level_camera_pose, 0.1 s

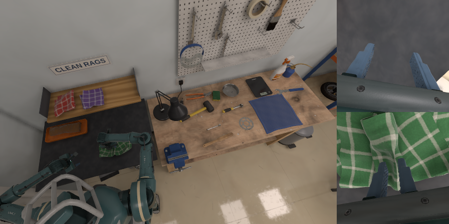R -473 1168 334, -1 100 1, 97 1 23, 18. L -704 1109 226, -10 93 36, 46 36 -81, 60. Base. Camera 1218, -4 88 47, 100 4 0
R382792333499600501597501523018 L324777306490593536546536419060 B500500500

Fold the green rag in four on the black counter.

R383786333499600500599501516021
